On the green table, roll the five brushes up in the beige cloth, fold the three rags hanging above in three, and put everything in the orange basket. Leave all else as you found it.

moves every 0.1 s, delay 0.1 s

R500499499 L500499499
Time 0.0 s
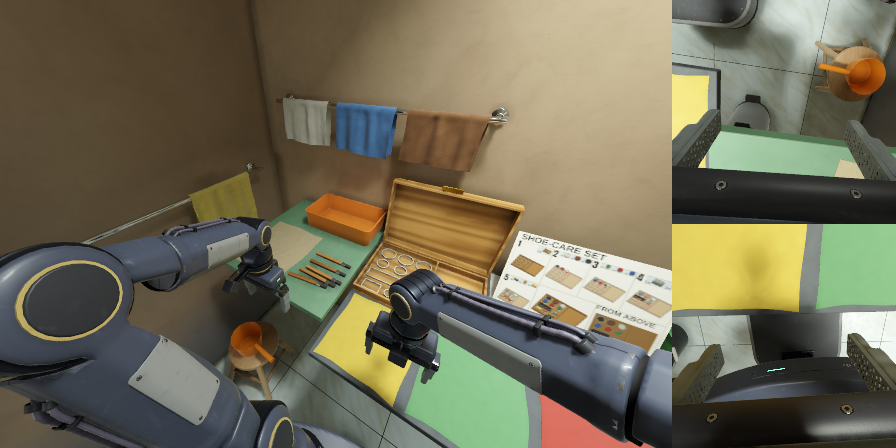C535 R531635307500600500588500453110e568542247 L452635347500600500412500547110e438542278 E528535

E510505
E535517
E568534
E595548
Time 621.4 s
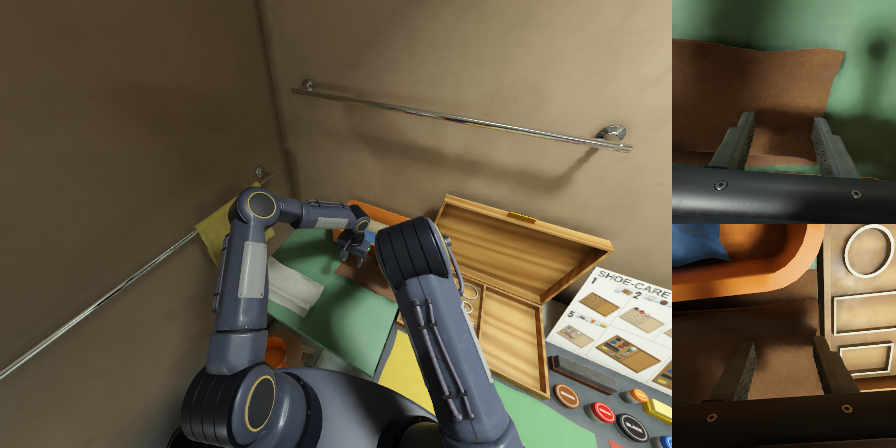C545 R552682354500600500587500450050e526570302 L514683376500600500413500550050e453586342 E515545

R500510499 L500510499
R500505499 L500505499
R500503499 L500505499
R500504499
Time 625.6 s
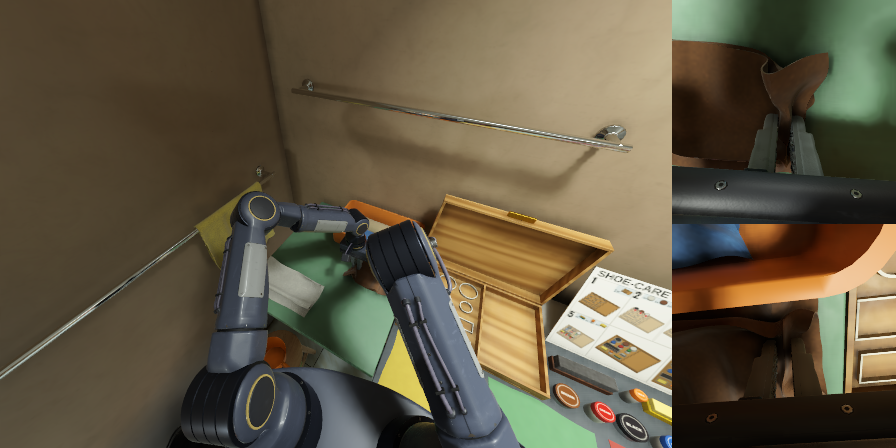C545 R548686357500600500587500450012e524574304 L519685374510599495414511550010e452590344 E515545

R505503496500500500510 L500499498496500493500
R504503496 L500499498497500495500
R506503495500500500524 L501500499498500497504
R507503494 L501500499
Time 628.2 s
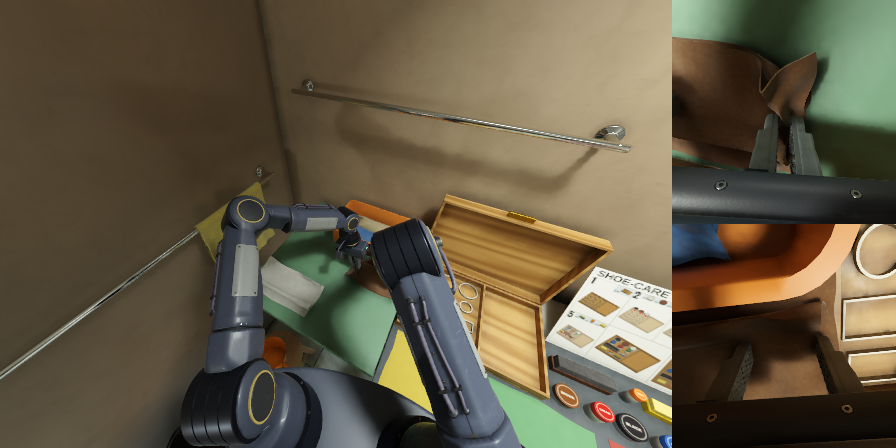C545 R551686355501600499587499450056e526573304 L518685374520597488416523549009e446594344 E515545

R500504499500500500494
L502500498499500499500
L504500497499500498500
L504500497
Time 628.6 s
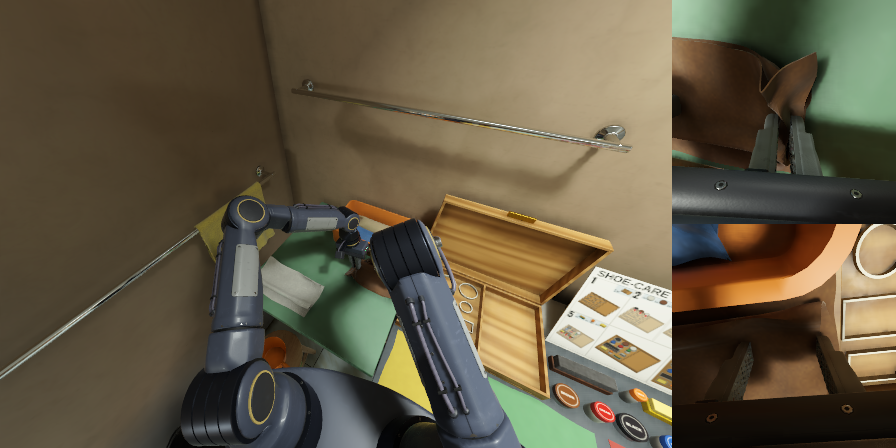C545 R551686355501600499587499450056e525573304 L519685374521597488416524549009e446594344 E515545

L505500497
R500504498500500500494 L505500496
L505500496
R500504498500500500494 L505500496
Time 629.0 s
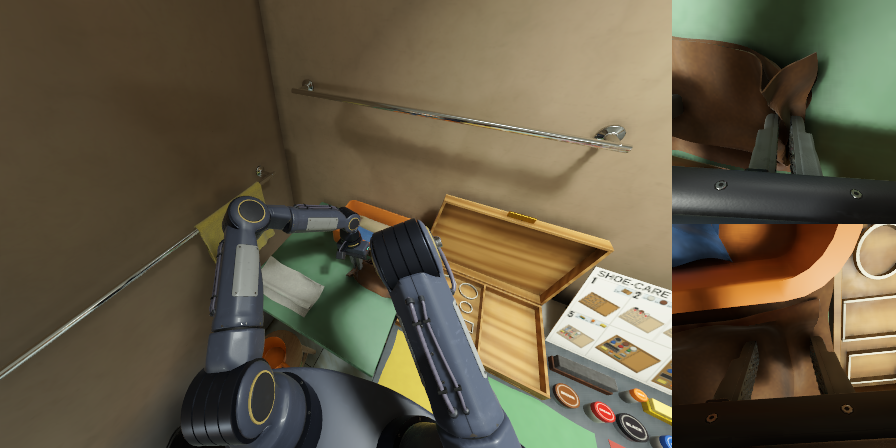C545 R551686356501600499587499450045e525573304 L520685373522597487416525548009e446594345 E515545

L505500496
R500504498500500501494 L505500496
L505500497
R500504498500500500494 L505500497
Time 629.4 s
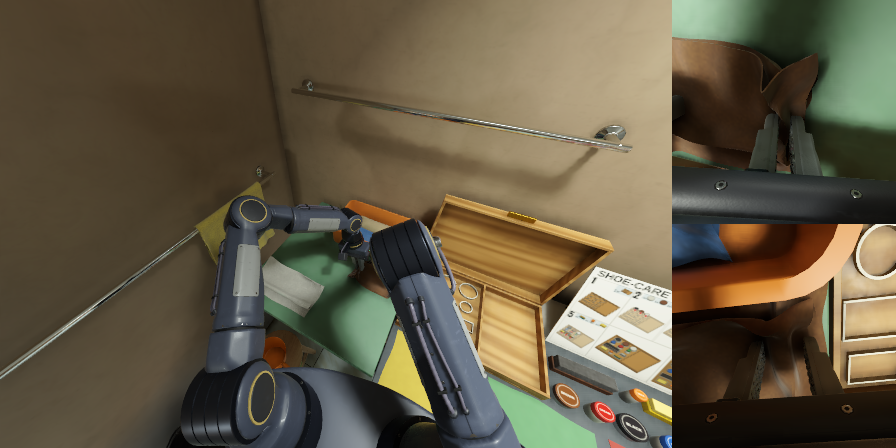C545 R551686356501600500587499450034e526573304 L522685372522597488416525548009e447594345 E515545

L504500497
R499504498500500501494 L504500496e500504501
R499504498500500501500 L505500496
R499504498500500501494
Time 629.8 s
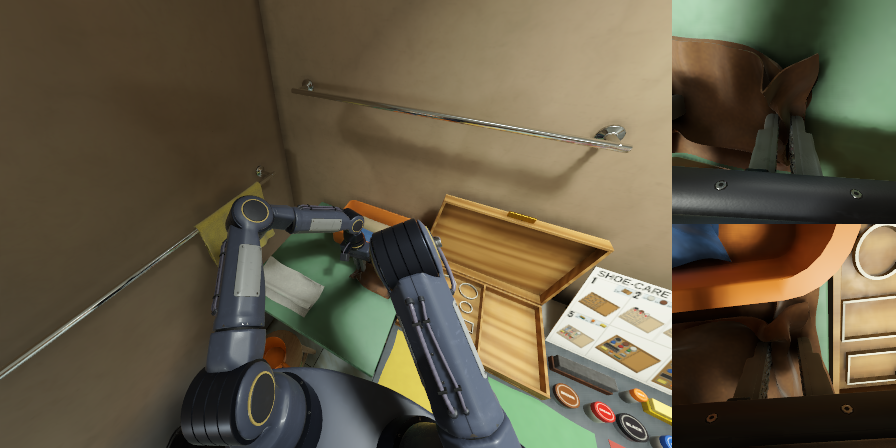C545 R551686356501600500587499450023e526573304 L523685371522597488416525549009e448595345 E515545

hold
R499504499500500500494
hold
R499504499500500501496
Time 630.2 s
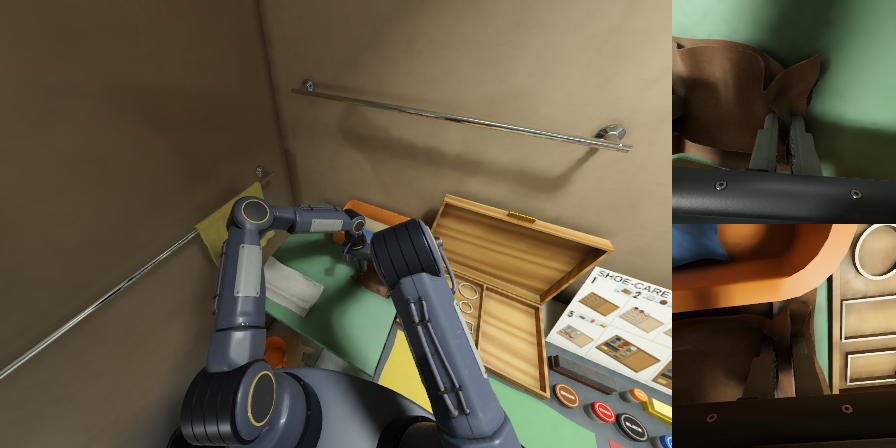C545 R551686356501600500587499450013e525573304 L524685371522597487416525548009e448595345 E515545

hold
R499504498500500501496
hold
R499501499501500502504 L500499498
